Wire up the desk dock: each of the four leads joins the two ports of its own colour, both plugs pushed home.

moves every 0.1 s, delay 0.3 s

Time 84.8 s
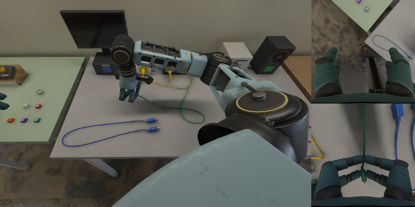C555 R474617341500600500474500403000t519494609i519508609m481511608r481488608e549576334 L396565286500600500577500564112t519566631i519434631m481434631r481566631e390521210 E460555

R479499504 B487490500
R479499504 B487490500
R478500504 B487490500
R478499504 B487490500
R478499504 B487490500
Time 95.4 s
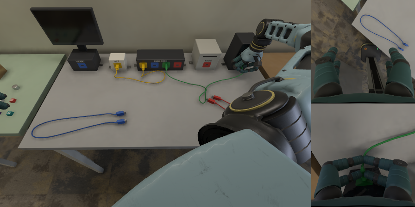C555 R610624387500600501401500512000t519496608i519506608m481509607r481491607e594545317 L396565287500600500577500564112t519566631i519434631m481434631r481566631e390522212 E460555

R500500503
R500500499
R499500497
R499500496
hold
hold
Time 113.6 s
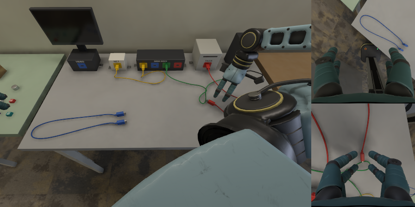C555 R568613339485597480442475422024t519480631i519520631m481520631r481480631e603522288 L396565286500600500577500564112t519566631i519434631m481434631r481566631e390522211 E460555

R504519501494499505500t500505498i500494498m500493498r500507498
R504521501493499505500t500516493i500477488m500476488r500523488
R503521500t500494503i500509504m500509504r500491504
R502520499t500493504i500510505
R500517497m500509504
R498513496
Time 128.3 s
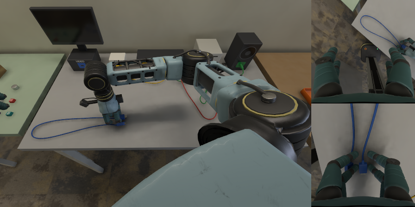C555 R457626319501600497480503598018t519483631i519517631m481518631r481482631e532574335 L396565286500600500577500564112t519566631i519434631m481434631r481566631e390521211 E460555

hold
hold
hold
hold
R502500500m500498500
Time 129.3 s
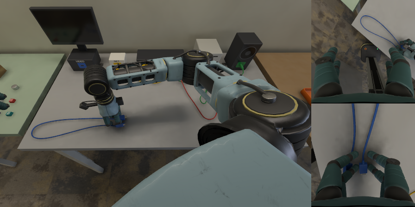C555 R458627319500600500480500598018t519483631i519517631m481518631r481482631e532574335 L396565286500600500577500564112t519566631i519434631m481434631r481566631e390521210 E460555

R501501499t500504500i500496500m500499500r500501500
R501503499
Rt500504500i500495500m500499500
Rt500504500i500495500m500499500
Rt500504500i500495500m500499500
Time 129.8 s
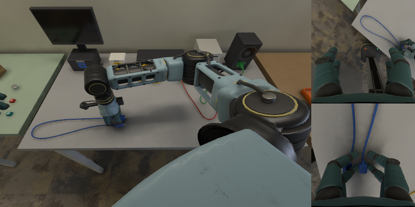C555 R458627319500600500480500598017t519483631i519517631m481518631r481482631e532574335 L396565286500600500577500564112t519566631i519434631m481434631r481566631e390521210 E460555

Rt500504500i500495500
Rt500504500i500495500
Rt500504500i500495500
Rt500505500i500495500
Rt500505500i500495500
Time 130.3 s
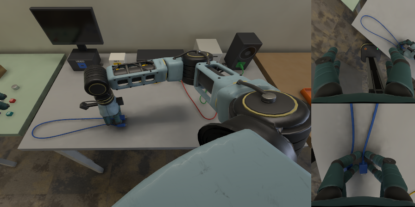C555 R457627319500600500480500598003t519490631i519509631m481518631r481483631e532574335 L396565286500600500577500564112t519566631i519434631m481434631r481566631e390522211 E460555

Rt500506500i500494500
R501503500t500502499i500493499
R501500500t500517491i500475486m500476490r500524490
R501495500t500531478i500458464m500457471r500543471
R501485499t500539466i500452444m500449452r500551452
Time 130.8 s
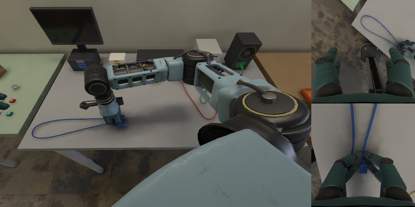C555 R457626319499600500480500598000t519493633i519508633m481518631r481482631e532574335 L396565286500600500577500564112t519566631i519434631m481434631r481566631e390522211 E460555

R501476499t500537469i500453446m500450453
R501472498
R501474499r500549453
R500481499
hold
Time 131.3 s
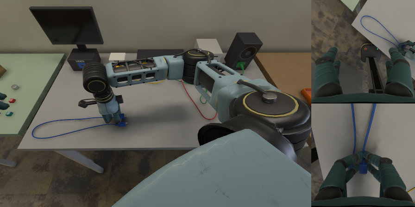C555 R458622319500600500480500598000t518495630i519504631m481515631r481485631e532572335 L396565286500600500577500564112t519566631i519434631m481434631r481566631e390521210 E460555

hold
hold
hold
hold
R485490517500488500500
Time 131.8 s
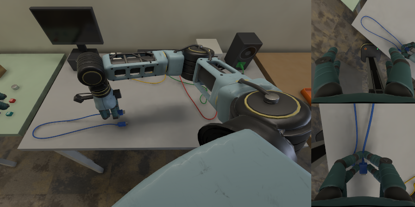C555 R458616319500600500480500598000t518495630i519504631m481515631r481485631e532570336 L396565286500600500577500564112t519566631i519434631m481434631r481566631e390521210 E460555

R468481535501475501500
R454477549501465501500
R452479551501463501500
R464485538501472501500
hold
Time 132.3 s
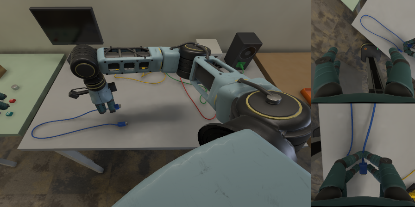C555 R450612328500600500461500592000t518495630i519504631m481515631r481485631e525567336 L396565286500600500577500564112t519566631i519434631m481434631r481566631e390521211 E460555

R493496508
hold
hold
hold
hold
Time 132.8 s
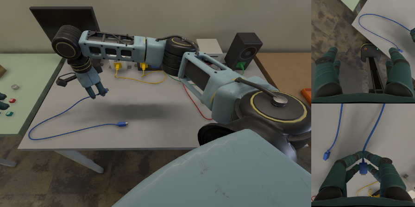C555 R441608337499600501440499580000t518495630i519504631m481515631r481485631e517563334 L396565286500600500577500564112t519566631i519434631m481434631r481566631e390521210 E460555

hold
R503499499 B502501500
R505499498 B503501500
R506500497e505499502 B504502500
R507500496e507497503 B505503500
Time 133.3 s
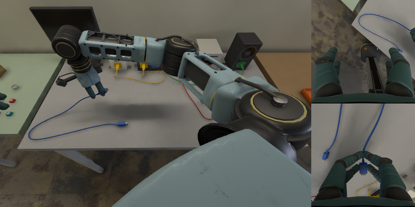C555 R440608337499600501440499580000t518495630i519504631m481515631r481485631e517563334 L396565286500600500577500564112t519566631i519434631m481434631r481566631e390521210 E460555

R509499495e508499503 B507503500
R510499494e509500503 B508503500
R512500494 B509504500
R513500494 B510504500
R514499493 B510504500
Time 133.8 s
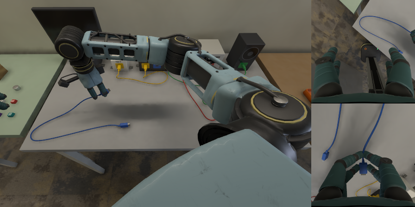C555 R443608336499600501440498580000t518495630i519504631m481515631r481485631e520563335 L396565286500600500577500564112t519566631i519434631m481434631r481566631e390521211 E460555

R516499492 B511505500
R517499491 B512506500
R518499491 B513506500
R518500490 B514506500
R519500490 B514506500
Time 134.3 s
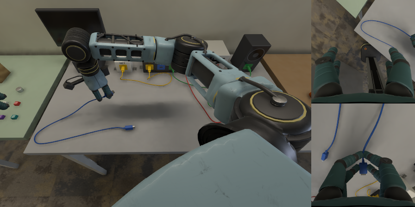C555 R448608333499600501440498580000t518495630i519504631m481515631r481485631e525563336 L396565286500600500577500564112t519566631i519434631m481434631r481566631e391521210 E460555

R520500490 B514506500
R521499489 B515507500
R521499489 B515507501
R520500489 B515507501
R521500489 B515506500
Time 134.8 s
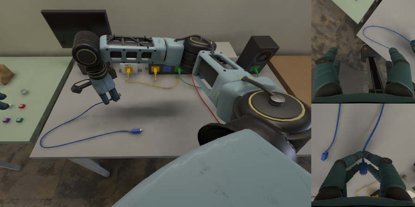C555 R455608330499600501440498580000t518495630i519504631m481515631r481485631e532564337 L396565286500600500577500564112t519566631i519434631m481434631r481566631e391521210 E460555

R522500489 B515506500
R522499489 B515507500
R521499489 B515507500
R520499489 B515506500
R519500490 B514506500
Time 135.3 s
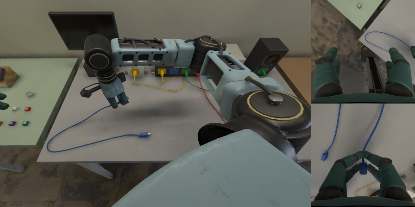C555 R464608325499600501440498580000t518495630i519504631m481515631r481485631e539565338 L396565286500600500577500564112t519566631i519434631m481434631r481566631e390521210 E460555

R519500491 B513506500
R519499491 B513506500
R518499490 B512505500
R516500491 B511505500
R515500492 B511505500
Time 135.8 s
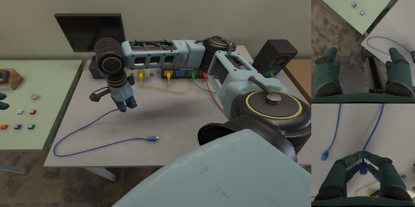C555 R472608322499600501440498580000t518495630i519504631m481515631r481485631e546565338 L396565286500600500577500564112t519566631i519434631m481434631r481566631e390521210 E460555

R514499492 B510504500
R513499493 B508504500
R512499494 B507503500
R511499494 B507503500
R508500495 B506502500
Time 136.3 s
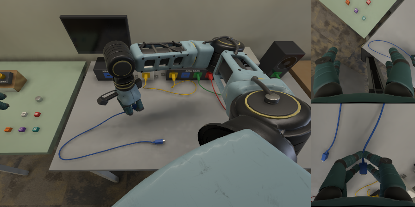C555 R478608318499600501440498580000t518495630i519504631m481515631r481485631e552565337 L396565286500600500577500564112t519566631i519434631m481434631r481566631e390521210 E460555

R506500497 B504502500
R505500497 B503501500
hold
hold
hold
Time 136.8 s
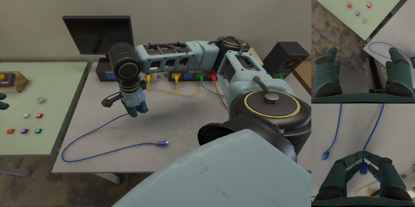C555 R481608317499600501440499580000t518495630i519504631m481515631r481485631e554564337 L396565286500600500577500564112t519566631i519434631m481434631r481566631e390521210 E460555

hold
hold
R483498517500487500500
R466497536500475501500
R453498550500465502500
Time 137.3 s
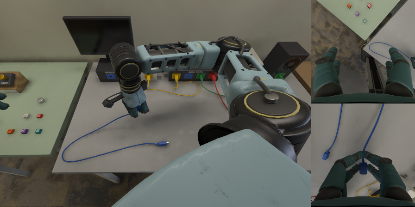C555 R481608317499600501440499580000t518495630i519504631m481515631r481485631e554564337 L396565286500600500577500564112t519566631i519434631m481434631r481566631e390521211 E460555

R448500555501461502500
R448503555501460502500
R450505554501461502500
R456511548501465502500
R461517542501469502500
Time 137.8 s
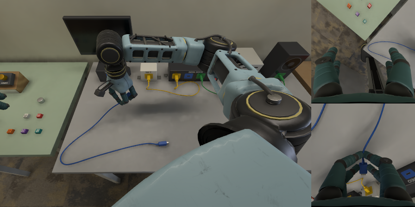C555 R467608332498600499415499553000t518495630i519504631m481515631r481485631e545564338 L396565286500600500577500564112t519566631i519434631m481434631r481566631e390521210 E460555

R468522535501474502500
R474522529501479502500
R481518521502485502500
R488512513502490502500
R494506507
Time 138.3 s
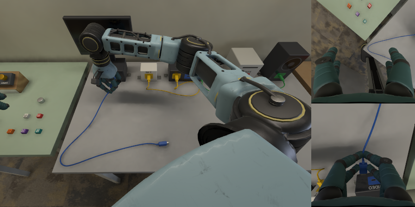C555 R449615351497600497400497508000t518495630i519504631m481515631r481485631e526565336 L396565286500600500577500564112t519566631i519434631m481434631r481566631e390521210 E460555

R498502503501497501500
hold
hold
hold
hold
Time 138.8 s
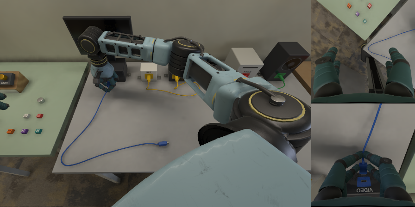C555 R446618355496600498400496499000t518495630i519504631m481515631r481485631e522565335 L396565286500600500577500564112t519566631i519434631m481434631r481566631e390521210 E460555

R500499503
R500500508
R499500511
R499500512500501500500
R500499511
R500499510
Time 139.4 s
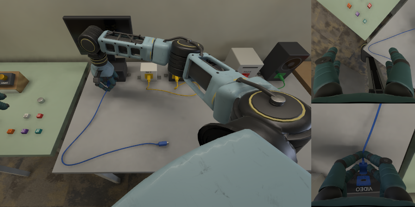C555 R446618356496600498400496499000t518495630i519504631m481515631r481485631e522565335 L396565286500600500577500564112t519566631i519434631m481434631r481566631e390521210 E460555

R501499508
R501499506
R501499505
R501499505
R501499506
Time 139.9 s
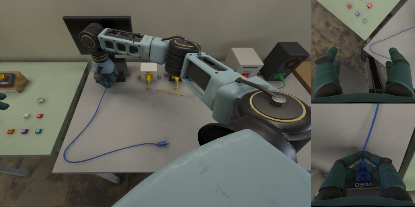C555 R445618361496600498400496500000t518495630i519504631m481515631r481485631e520564334 L396565286500600500577500564112t519566631i519434631m481434631r481566631e390521210 E460555

R501500508
R501500510
R501500511
R501500513
R501500514
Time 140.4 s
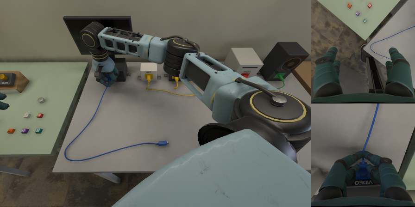C555 R445618363496600498400496500000t519495630i519504631m481515631r481485631e518564335 L396565286500600500577500564112t519566631i519434631m481434631r481566631e390521211 E460555

hold
hold
hold
hold
R501500505
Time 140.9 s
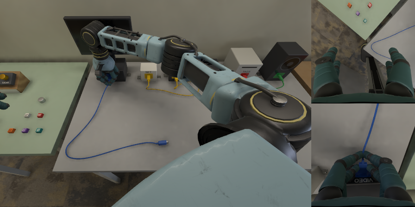C555 R445618366496600497400496499000t519495630i519504631m481515631r481485631e516564335 L396565287500600500577500564112t519566631i519434631m481434631r481566631e390522212 E460555

R501500501e503495503
R501500499e505498502
R501500497e503498502
hold
hold
R501500498
